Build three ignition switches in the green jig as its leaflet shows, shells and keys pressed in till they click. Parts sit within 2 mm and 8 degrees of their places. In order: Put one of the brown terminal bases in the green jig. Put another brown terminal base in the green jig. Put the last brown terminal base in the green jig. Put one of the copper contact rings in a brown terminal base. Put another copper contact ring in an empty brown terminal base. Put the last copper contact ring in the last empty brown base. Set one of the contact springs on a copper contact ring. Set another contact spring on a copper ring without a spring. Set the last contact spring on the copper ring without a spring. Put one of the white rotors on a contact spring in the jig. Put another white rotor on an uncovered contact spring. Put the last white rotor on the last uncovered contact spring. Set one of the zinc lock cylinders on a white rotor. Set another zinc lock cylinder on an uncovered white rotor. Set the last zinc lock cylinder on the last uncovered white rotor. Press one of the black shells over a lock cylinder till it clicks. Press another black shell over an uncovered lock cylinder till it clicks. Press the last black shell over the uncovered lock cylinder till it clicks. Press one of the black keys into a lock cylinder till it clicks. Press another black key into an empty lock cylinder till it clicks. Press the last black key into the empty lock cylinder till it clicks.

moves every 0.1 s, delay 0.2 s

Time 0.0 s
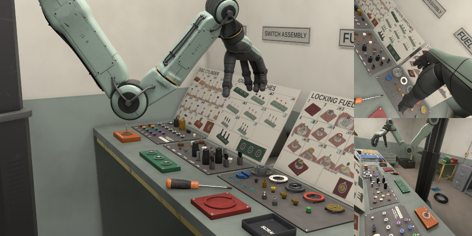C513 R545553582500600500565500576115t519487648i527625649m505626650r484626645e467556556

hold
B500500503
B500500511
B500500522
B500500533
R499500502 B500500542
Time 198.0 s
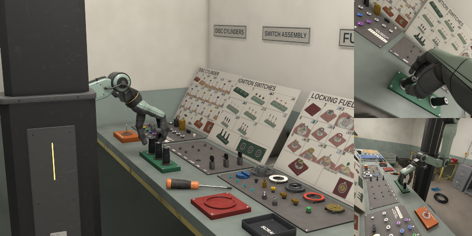C513 R475614665502600500591499541034t520529648i530582649m508583650r486549578e373569608

R500485500
R500491500
hold
hold
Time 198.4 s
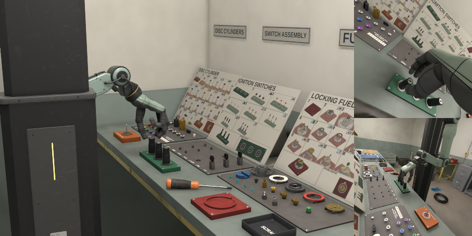C513 R475609665502600500591498541034t520529648i530582649m508583650r487548580e374569608

Ri501501501
Rt500496501i500507502m499495498
Rt500483502i497520503m498480484
Rt500472502i493532501m498473464
Rt500464498i491532497m500477452
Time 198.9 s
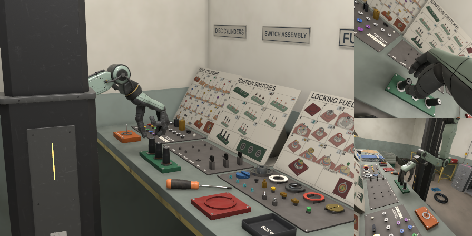C513 R475607665502600500591498541035t520529649i531584650m508582649r487548580e375569608

Rt500474497i493522496m501490459
Rt500485497i495511497m501496481
Rm501498492
Rm500500496
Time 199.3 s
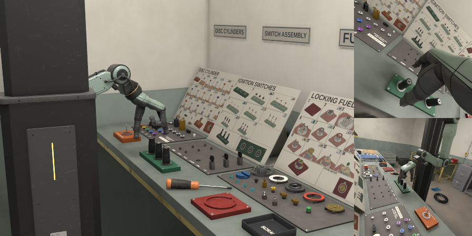C513 R475607665502600500591498541075t520493649i522621650m507553599r487548580e375569608

R501500499t500505501i500499500
R507498494500501500500t500509501i500497501m500501498
R514496489t500511501i500494501
R518496487500501499500t500511500i500493500
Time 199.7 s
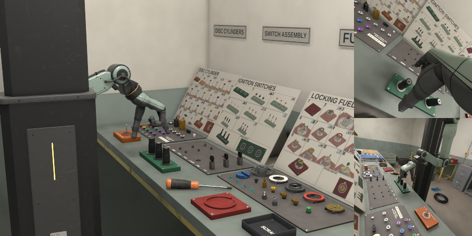C513 R475607665502600500591498541080t520489648i520623649m508552590r487548580e375569608

R520497486500502499500t500511500i500491500
R519499486500502499500t500511500i500490500
R519499486500502499500t500511500i500490500
R519499486500502499500t500511500i500489500
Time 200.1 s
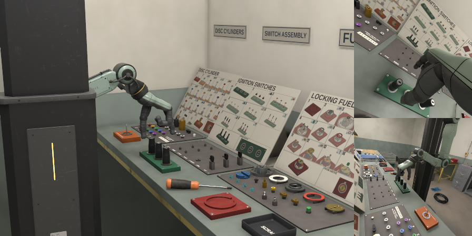C513 R482606660502600500592498539061t520503649i520613650m508552590r487548580e378570612

R519499486500502499500t500510500i500490500
R519499486500502499500t500509500i500490500
R518500486t500509500i500490500
R519500487500502499500t500509500i500489500
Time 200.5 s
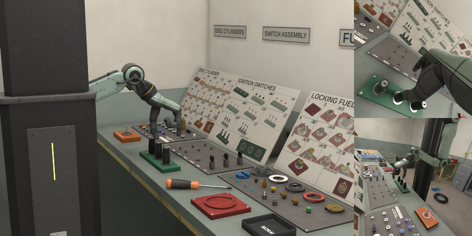C513 R491605654503600501593497536041t520516649i520600650m508552590r487548580e382571615

R519500486t500509500i500489500
R519499486500502499500t499510500i500489500
R518500486500502499500t500510500i501489500
R519500486500502499500t500505500i500493500
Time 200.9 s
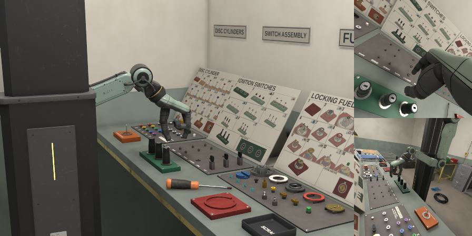C513 R498606648504600501594496534026t520526649i520588650m508552590r487548580e388571617

R519500486500502499500t500504500i500494500
R519500486500502499500t500502499i500496499
R518501486t501509497i502490497m500500497r500500498
R518500487500502499500t500500499i500499500m500501500r500501500
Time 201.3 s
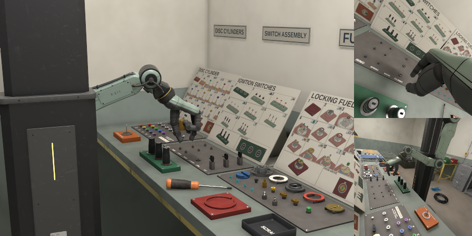C513 R507606642505600502595495532010t519535649i521577651m508552590r487548580e395571618

R518500487t500500501m500500501r500500501
R519501486500502499500r500500501
R519501486500502499500
R519502486500502499500i500501500
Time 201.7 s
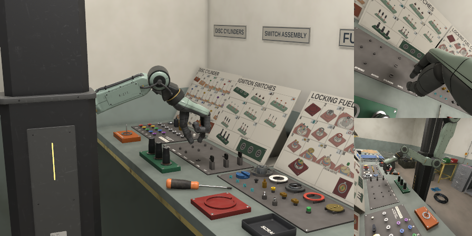C513 R516606635506600502595494529005t520538648i521573650m508553589r487549579e402570618

R518503486500502499500
R516506487
R514508489500501499500
R508506494
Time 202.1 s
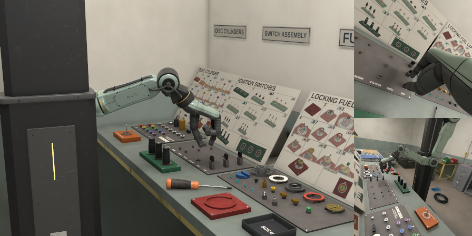C513 R525607629507600502596493526006t520538649i521574650m508552590r487549580e409569617

hold
R500499500
hold
R500501500
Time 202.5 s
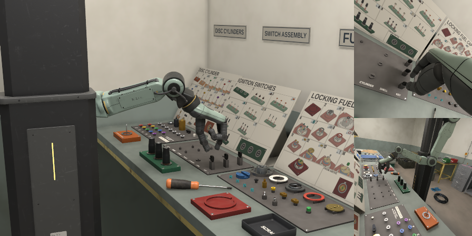C513 R529609626507600502596493525006t520538649i521574650m508552590r487549580e412569616

R500510500
R500519500
R500519501
R499514500
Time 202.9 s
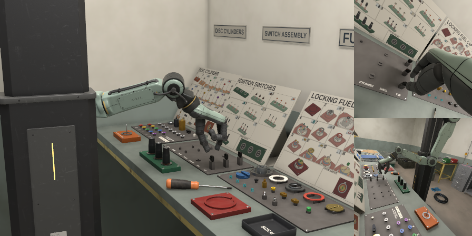C513 R529610626508600502596492525006t520538649i521574650m508552590r487549580e412569616

R499509500
R500505500
R500502500
hold
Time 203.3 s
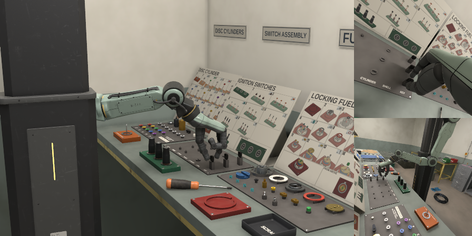C513 R529618626507600502596492525006t520538649i521574650m508552590r487549580e411569617

hold
Rt500505500i501496500
Rt500506500i501495500
Rt500506500i501494500
Rt500506500i500495500
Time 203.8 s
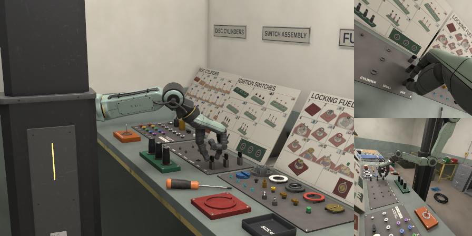C513 R529618626507600502596492525005t520539649i521574650m508552590r487549580e411569617

Rt500505500i500495500
Rt499506500i500494500
Rt500509497i501491497m500500498r500500499
Rt502518492i503482492m500499496r500500496
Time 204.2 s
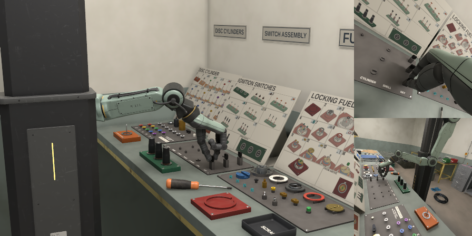C513 R529618626507600502596492525000t520545649i522568651m508552590r487549580e411569617

Rt503526488i505475487
Rt503525489m500500496r500500496
R500497500t503525490m500500496r500500497
R500491500i505475489m500500496r500500497
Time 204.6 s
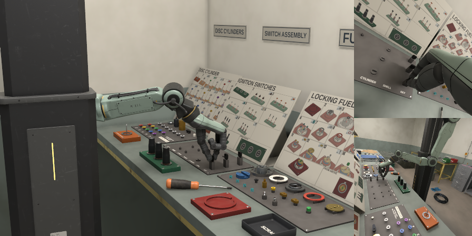C513 R529618626507600502596492525000t519547648i522566650m508552587r487549577e411569617

R500483500m500500496r500500497
R499476500m500500496r500501497
R495469501
R488462502m500500496r500501497
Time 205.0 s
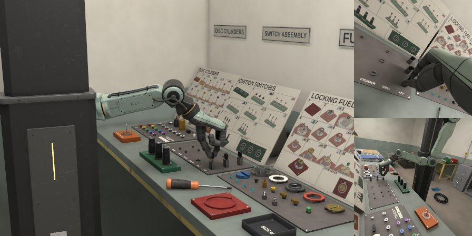C513 R529614626508600502596492525000t519548648i522566650m508552582r487549573e411569617

R479462504
R469469506
R460479507t504525490m500502498r500501498
R455490508
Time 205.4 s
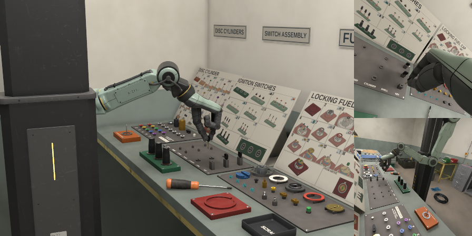C513 R523599627508600502596492525000t519548648i522566650m508552577r487550569e409569617

R454497508
R453500508
R457503508
R466506506
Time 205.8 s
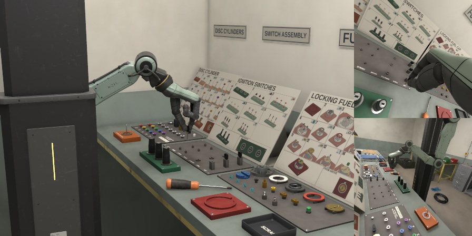C513 R505593630508600502596491525000t519548648i522566650m508554576r487551567e393571617

R478506504
R491503502
hold
hold
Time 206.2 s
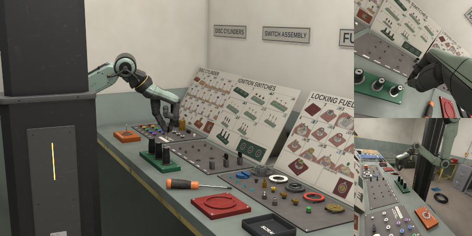C513 R490594633508600502596492525000t519548648i522566650m508554575r487551567e377570617

hold
R499510500499498501500
R498518500499496501500
R499515500
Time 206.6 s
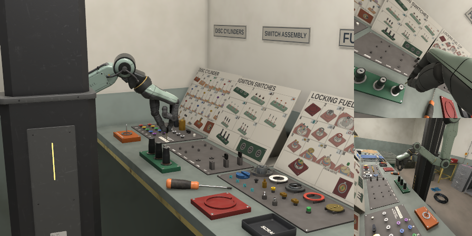C513 R489595633508600502596492525000t519548648i522566650m508554575r487551567e377570617

R500509499
R500507499
R500508500
R500509500
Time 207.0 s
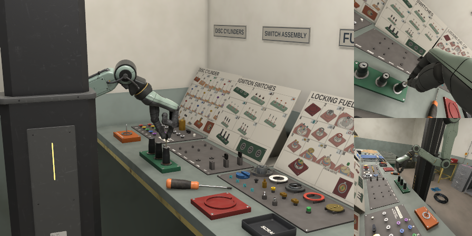C513 R489601633507600501596493529000t519548648i522566650m508554575r487551567e375570617

R500509500
R499510500
R499511500
R500511500
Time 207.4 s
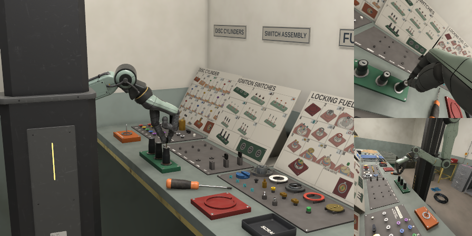C513 R489604633507600501596493529000t519548648i522566650m508554575r487551567e374570617

R500513500
R500509500
hold
hold
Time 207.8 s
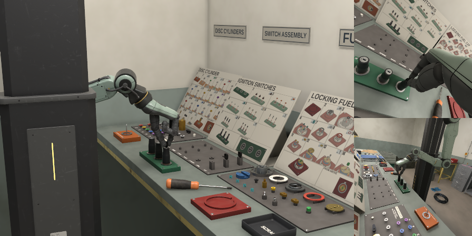C513 R489608633507600501596493529000t519548648i522566650m508554575r487551567e374569617

hold
R500503501499501501500
R500501501
R500501500
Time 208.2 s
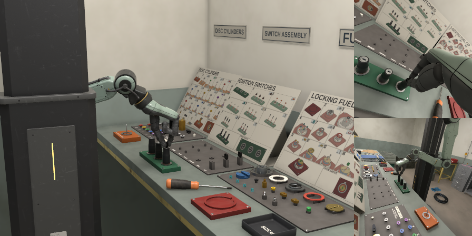C513 R489608633507600501596493528000t519548648i522566650m508554575r487551567e373569617

hold
hold
Rt504519493i504481492r500501500
Rt501506498i501493498
Rt500499500i499500500r500499500
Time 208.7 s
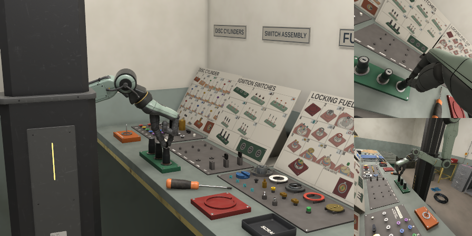C513 R489608633506600501596494528000t519548648i522566650m508554575r487551567e374570617

Ri498501500r500499500
hold
Rt500499500i500501500
Rt500497500i500503500
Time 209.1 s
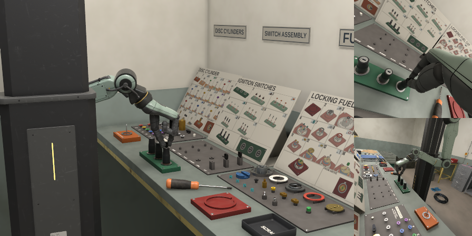C513 R489608633506600501596494528000t519546649i522568650m508554575r487551567e374569617

Rt500492500i499507499m500498503r500499504
Ri499507499m500499505r500499506
Ri499504500m500499510r500499506
R500498500r500499507
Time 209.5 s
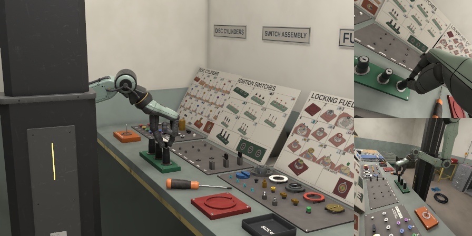C513 R489608633506600500596494528002t519541649i521572650m508553577r487550569e374569617

R500492500m500500504r500499506
R502484500m500500503
R513476500m500500503r500500503
R526472499
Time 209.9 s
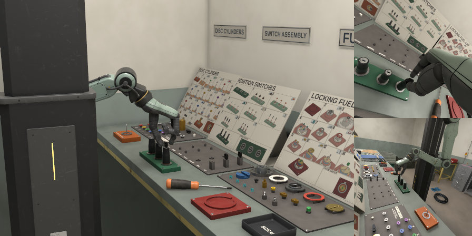C513 R489606633506600501596494528007t519538649i521575650m508553585r487548578e374570617

R539482499501501500500m500500503r500500501
R549494499
R552499499500501500500
R552500499
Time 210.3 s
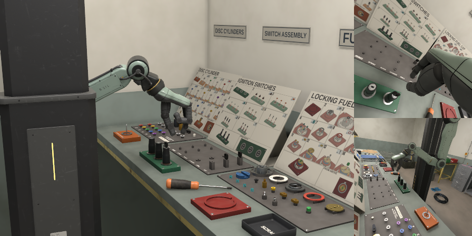C513 R502597633507600501596493527007t519538649i521574650m508552589r487548580e387571617

R551502499500501499500
R550505498
R548513498501501498500
R543520499
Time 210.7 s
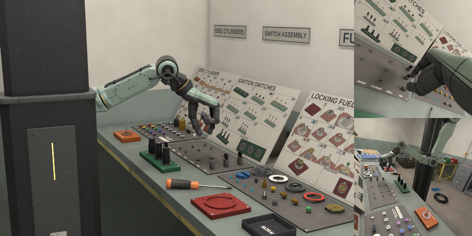C513 R525597632506600501596494526007t519538649i521574650m508552590r487548580e410569618

R528525500
R513525500
R503516500
R499506500
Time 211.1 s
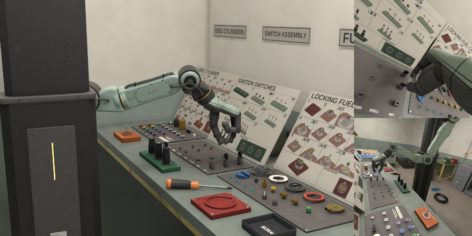C513 R541607632506600502596493525007t519538649i521574650m508552590r487548580e424565618

hold
hold
R500510500
R499519500
